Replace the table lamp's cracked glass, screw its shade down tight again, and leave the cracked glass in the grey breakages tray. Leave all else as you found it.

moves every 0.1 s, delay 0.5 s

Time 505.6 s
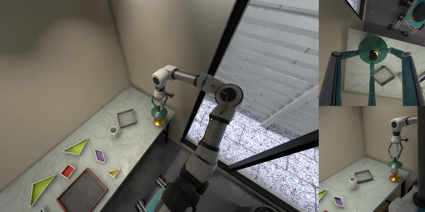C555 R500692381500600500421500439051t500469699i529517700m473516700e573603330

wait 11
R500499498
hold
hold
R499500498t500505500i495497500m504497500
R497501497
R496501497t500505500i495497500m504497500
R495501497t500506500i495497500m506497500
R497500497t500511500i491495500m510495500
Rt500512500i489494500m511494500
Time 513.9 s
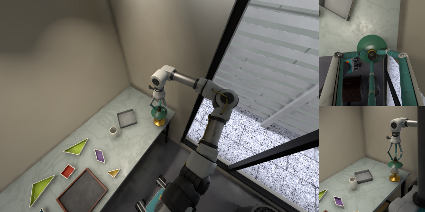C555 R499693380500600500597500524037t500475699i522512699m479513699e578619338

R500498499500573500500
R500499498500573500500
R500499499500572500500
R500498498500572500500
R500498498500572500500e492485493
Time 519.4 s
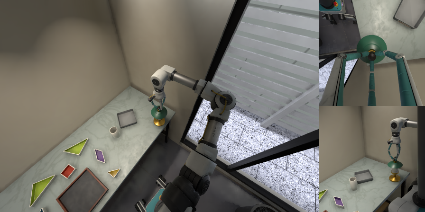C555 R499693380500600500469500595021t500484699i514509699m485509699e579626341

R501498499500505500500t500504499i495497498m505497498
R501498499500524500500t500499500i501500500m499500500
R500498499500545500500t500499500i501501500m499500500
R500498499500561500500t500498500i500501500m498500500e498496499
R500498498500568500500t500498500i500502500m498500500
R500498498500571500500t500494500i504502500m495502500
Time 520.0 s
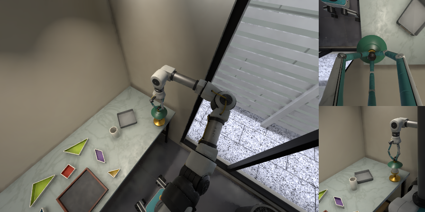C555 R499693380500600500459500591021t500484699i514509699m485509699e579626341

R500498498500572500500t500493500
R500498498500572500500t500495500i504502500e498493498
R500498498500572500500i502501500
R500499498500572500500
R500499498500573500500e498494498
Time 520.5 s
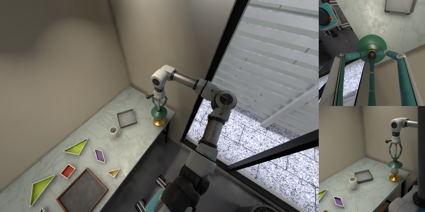C555 R499693381500600500515500599027t500481699i517510699m483511699e579624340

R499498498500573500500
R500499499500573500500
R500499499500572500500
R500498499500572500500
R500498498500572500500e496490496
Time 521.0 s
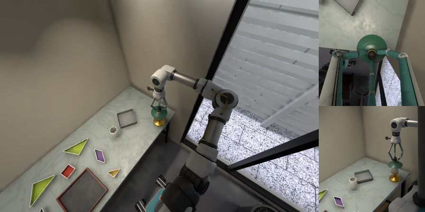C555 R499693380500600500591500542038t500474699i522513699m478513699e578621339

R500498498500572500500
R500498498500572500500
R500498498500572500500
R500498498500572500500e494487495
R500499498500573500500
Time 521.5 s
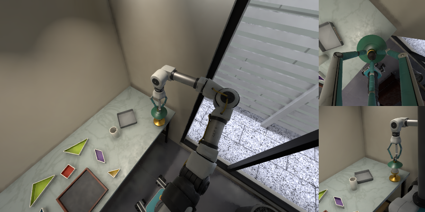C555 R499693380500600500585500447038t500474699i522513699m478513699e577616337

R500499499500573500500
R500499499500573500500
R500498499500572500500
R500499498500572500500
R500499498500572500500e488482491
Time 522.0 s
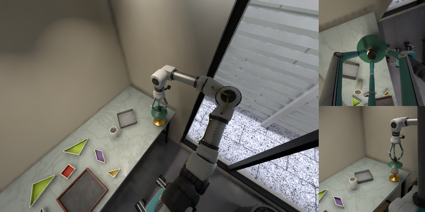C555 R499692380500600500502500400038t500474699i522513699m478513699e576610334

R500498498500569500500t500502500i498499500m502499500
R500498499500551500500t500504500i496498500m503498500
Ri496497500m503498500
Rt500504500i496497500m503498500
Rt500504500i496498500m503498500
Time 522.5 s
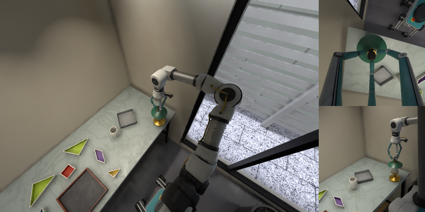C555 R499693380500600500417500445038t500474699i522513699m478513699e572602330

Ri496498500m503498500
R500498498500496500500t500504500i496498500m503498500
R500498498500478500500t500502500i497498499
R500498498500456500500t500508497i490494496m511494496
R500499498500440500500t500514495i483489493m519490493
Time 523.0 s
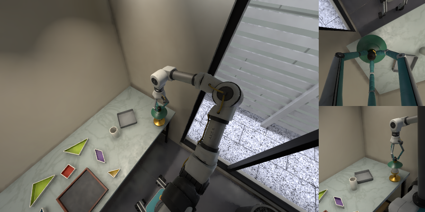C555 R499693381500600500400500505029t500479699i517510699m482511699e568597327

R500499499500432500500t500515494i481487491m522489491
R500498498500429500500i481487492m521490492
R500498498500428500500
R500498498500428500500t500514496m521491492
R500498498500428500500e510524512
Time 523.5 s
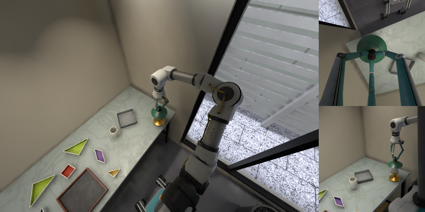C555 R499693381500600500401500487023t500482699i514509699m483509700e569598328

R500498498501428500500
R500498498501427500500
R500498498500427500500
R500498498500427500500
R500498498500428500500
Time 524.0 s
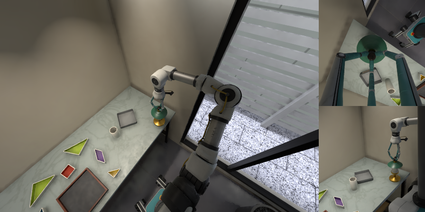C555 R499693380500600500454500411021t500483698i514508699m484508699e574606333

R500498498500428500500
R500498498500428500500m520492493e504518508
R500498498500428500500
R500498498500427501500
R500498498500427501500
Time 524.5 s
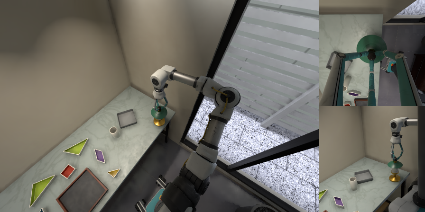C555 R499693380500600500550500413021t500483698i514508699m485508699e576614336

R500498498500427500500
R500498498500428500500
R500498498500428500500
R500498498500428500500e502513505
R500498498500427500500
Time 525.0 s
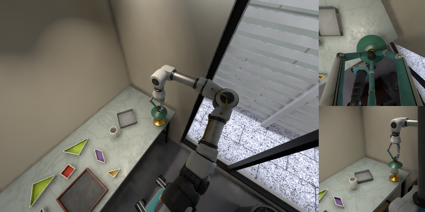C555 R499693380500600500600500494021t500483698i514508699m485509699e578619338

R500498498500427500500
R500498498500427500500
R500498498500431500500
R500498498500450500500t500513496m521492492
R500498498500471500500
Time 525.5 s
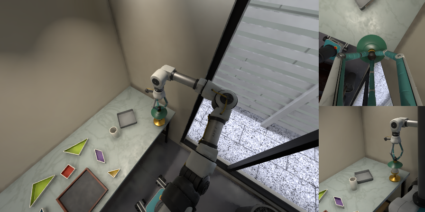C555 R499693380500600500559500581021t500483698i514508699m485509699e578623340

hold
hold
hold
hold
R500498498500501500500t500510497i485490494m516493494
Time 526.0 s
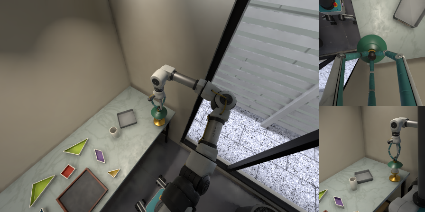C555 R499692380500600500469500595021t500483698i514509699m485509699e579625341

R500498498500505500500t500503499i495497498m505498498
R500498498500523500500t500499500i501500500m499500500
R500498498500544500500t500499500i501501500m499501500e500500500
R500498498500560500500t500498500i501501500m498500500
R500498498500568500500t500498500i501501500m498501500
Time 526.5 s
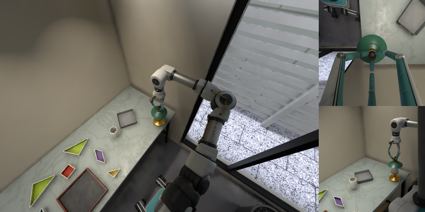C555 R499692380500600500459500591021t500483698i514508699m485509699e579626341

R500499499500571500500t500495500i505503500m496502500
R500498498500572500500i505504499m496502500e500496498
R500499498500572500500t500497501i504503500
R500498498500572500500t500498501i501501500
R500499499500572500500
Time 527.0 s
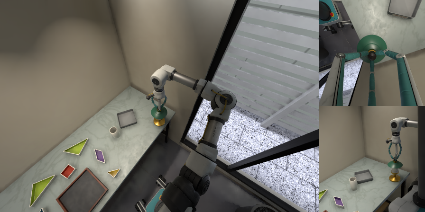C555 R499692380500600500505500600027t500481698i517510700m483511699e579625341

R500498498500573500500m499500500e499494498
R500498498500573500500
R501499499500572500500
R501499499500572500500
R500499498500572499500
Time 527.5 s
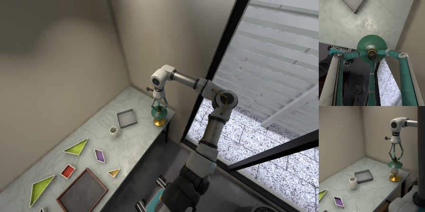C555 R499692380500600500586500551037t500475699i522513699m479513699e578622339

R500498498500572499500
R500498498500572500500e496490496
R500498499500573500500
R500498499500573500500
R500499499500573500500
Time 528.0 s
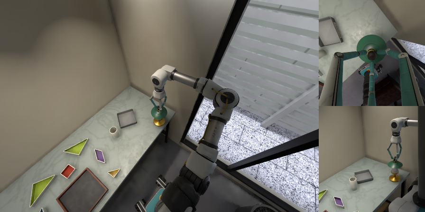C555 R499693381500600500589500455038t500475699i522513699m478513699e578618338

R500498499500572500500
R500498498500572500500e494486494
R500498498500572500500
R500499498500572500500
R500499498500572500500
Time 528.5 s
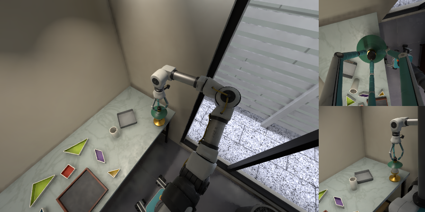C555 R499692380500600500511500401038t500475699i522513699m478513699e576612335

R500499498500572500500
R501498499500569500500t500503500i498499500m502499500
R501498499500551500500t500505500i496498500m504498500
R500498499500530500500t500505500i496498500
R500499499500512500500t500505500i496497500m504498500
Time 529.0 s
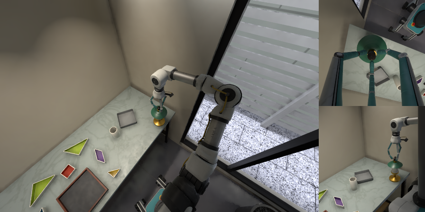C555 R499693381500600500423500437038t500475699i522513699m478513699e573605332

Rt500505500i496497500m504498500
Rt500505500i496498500
R500498498500496500500t500499500i501500500m504498500
R500498498500477500500t500506498i493496498m507496498e507513508
R500498498500456500500t500512495i485491494m514491494
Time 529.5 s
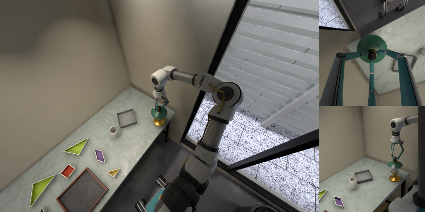C555 R499693381500600500400500505029t500480699i518511699m482511699e568597328

R500499498500440500500t500513496
R500498499500432500500i487492495m515493494
R500498498501429500500t500511497m515493495
R500498498501428500500
R500498498500428500500t500512496i487491495m516492494
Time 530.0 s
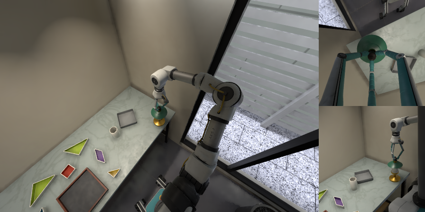C555 R499692381500600500400500494023t500483699i516509699m484509700e569598328

R500498498500428500500t500511497i488492496m515493495e509524512
R499498498500428500500
R500498498500427500500t500513496i486491495m517492494
R500498497500427500500t500515495i484490494m519491493
R500498497500427500500t500516495i482489493m521490492
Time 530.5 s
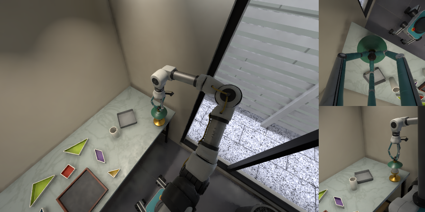C555 R499692381500600500445500416021t500484699i515509699m484509699e574606332

R500498497500428500500
R500498497500428500500t500516494
R500498497500428500500e504518508
R501498497500428500500
R501498498500427500500
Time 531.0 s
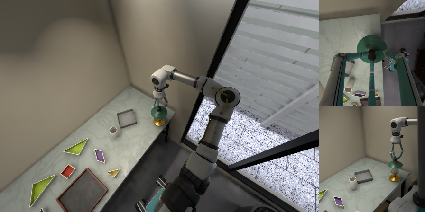C555 R499692380500600500541500409021t500484699i515508699m484508699e576613335

R501498498500427500500i480491492m519488492
R501498498500427500500
R501499498500428500500
R501499498500428500500
R501499498500428500500e502513505
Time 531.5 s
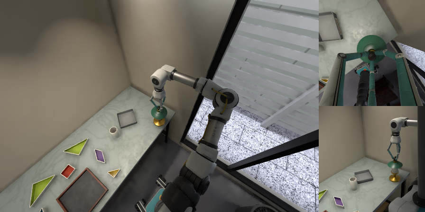C555 R499692380500600500599500484021t500484698i516507699m485509699e578619338

R501499498500428500500
R501499498500428500500
R501499498500428500500
R501498499500431500500
R501497499500449500500
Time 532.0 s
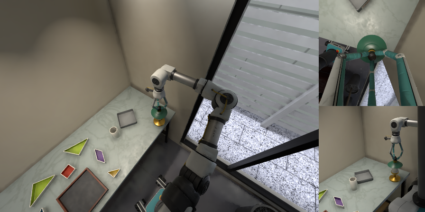C555 R499692381500600500567500575021t500484698i515508699m485509699e578622340

R501495499t500514496i479491492m519487492
hold
hold
hold
hold
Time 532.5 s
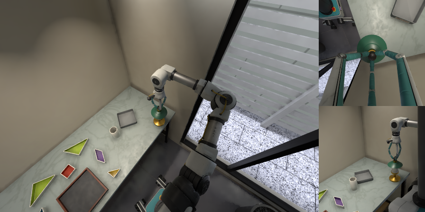C555 R499692381500600500476500597021t500485698i515508699m485509699e579626341

R500498498
hold
hold
R500491498t500509497i486494495m514491494
R500482499
R498469500
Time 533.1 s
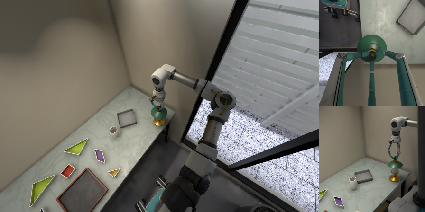C555 R499691381500600500460500592021t500484699i515509699m485509699e579626341

R494462502m515491494e488485499
R478467510e472481504
R461478519
R447492526
R442502529
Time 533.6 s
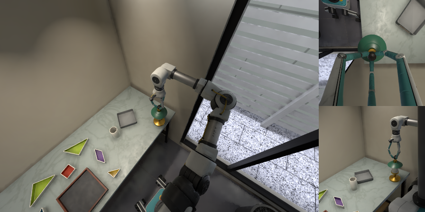C555 R499689381500600499460501592021t500484699i514509699m484509699e579625341

R445515528t500510498i486492495m517491494
R451529525t500512497i484490494m519490493
R462544519t500514496i482489493m521489492
R474555513501501501500i481489492m522488491
R484562507
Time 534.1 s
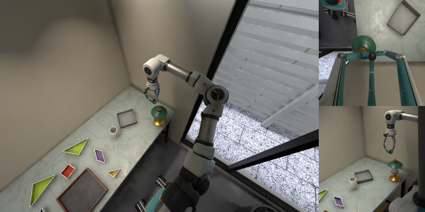C555 R487679387500600499460501592021t500484699i514509699m484509699e566616342

R490565504e492528513
R492566503t500512496i483491494m520489492e492530513
R492567503t500509497i487494495m516492494e491530512
R492567502e488531512
R493566502
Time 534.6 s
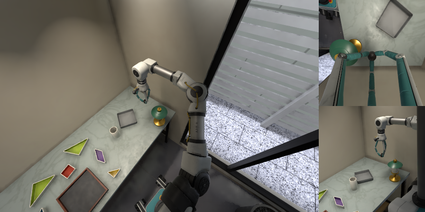C555 R471694396501600499461501592021t500485699i514509699m484509699e547617347

R493562502i487493495m516491494
R494557502
R496545500
R498533499
R499518499
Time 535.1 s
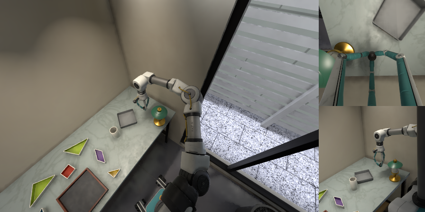C555 R467721398500600499461501592021t500484699i515509699m484509699e542627351

R500508499
hold
hold
hold
R500499498500501500500t500505499i493497498m508496497
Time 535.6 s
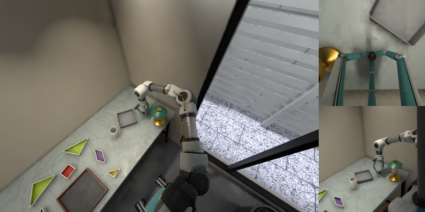C555 R465741399500600499461501592021t500484699i515509699m484509699e537636354

Rt500499500i500500501m500500501
Ri501500500m499500500
Rt500498500i501501500m499500500
Rt500498500i502501499m499501499
R500498499t500497500m498501500
R501490499t500491500i507504500m493504500
R501480499t500490500i508504500
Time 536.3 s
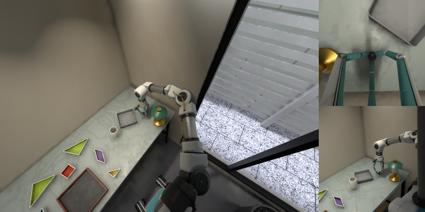C555 R465743399500600500462500592023t500484699i515509699m483510699e537637355

R503465499501502500500i506503500m495503500
R506452500501505500500t500498500i502501500
R510441501500510500500t500498500i502501500m498501500
R514436503500513500500e516480493
R516434503500515500500e515481493
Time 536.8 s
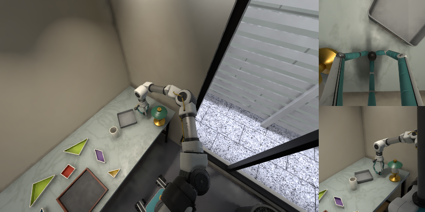C555 R465742399500600499462501592032t500478699i519511699m480512699e537637354

R518433504500516500500t500499500i502501500m499501500
R520433502500518499500t500499500
R523433498499519499500
R528437491499520499500
R534443483500521500500t500499500m499500500
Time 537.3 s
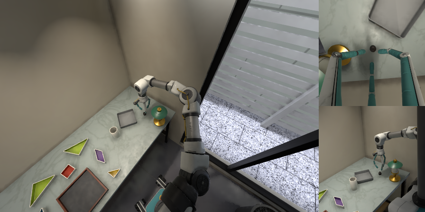C555 R468725400500600500470500595047t500470699i526515699m474515699e542629352

R540455472500521500500
R544466463500521500500
R544479458499519499500e554505486
R541488457499517499500
R533495464499513499500
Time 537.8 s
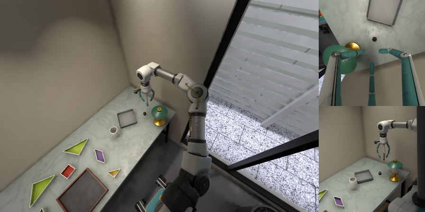C555 R476698400500600500494500600050t500469699i528516699m473516699e550620348

R524497472499509499500
R514498482499505499500
R507499490
R503499495
hold
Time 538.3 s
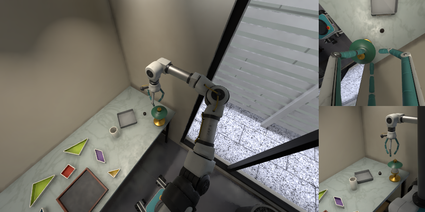C555 R492686388499600500522500598051t500468699i528516699m472516699e570617341

hold
hold
hold
R500505498
R500512497
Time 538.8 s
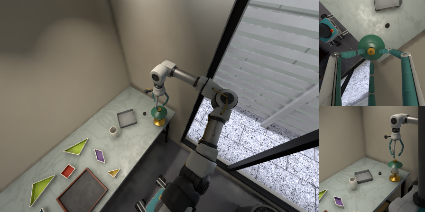C555 R499685381500600500529500596051t500468699i528516699m472516699e577620339

R501522497
R501528497
R501528498
R500523498501501500500t500502500i499499500m502499500
R500514498t500504500i497498500m504498500
Rt500504500
Rt500504500i497498500m504498500
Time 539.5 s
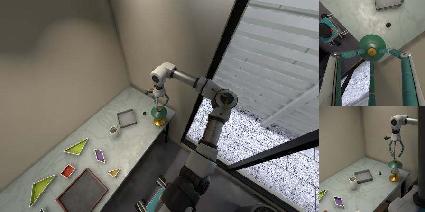C555 R499689381500600499529501596051t500468699i528516699m472516699e578622340

Rt500504500i497498500m504498500
R500499499t500504500i497499500m504498500
Rt500504500i497499500m504498500
Rt500504500i497499501m504498500
Rt500504500i497498501m504498500
